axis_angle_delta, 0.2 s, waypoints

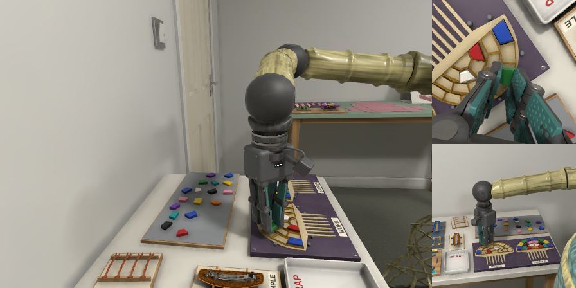R 668 281 48, 0 0 -100, 82 57 0, 17. Camera 689 742 338, 16 -94 -29, -99 -15 -4

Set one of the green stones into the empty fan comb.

position: 0.0 0.1 -0.7; rotation: -0.23 0.05 -0.97 0.1; gripper: 1.4
